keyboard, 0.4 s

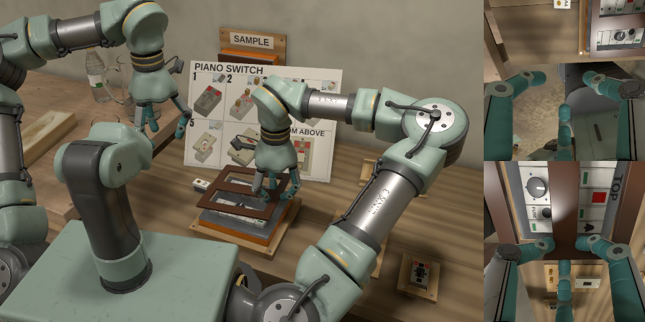R 51 599 685, 1 100 0, 81 -1 58, 26, tips 0 -22 146, 21 12 146, -15 9 145. L -187 448 714, -1 100 0, 100 1 3, 56, tips 0 36 147, 31 -18 147, -31 -18 147. Base. Camera 707, -2 59 80, 100 4 0

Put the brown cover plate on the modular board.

R> d1 w1 x15 L> x1
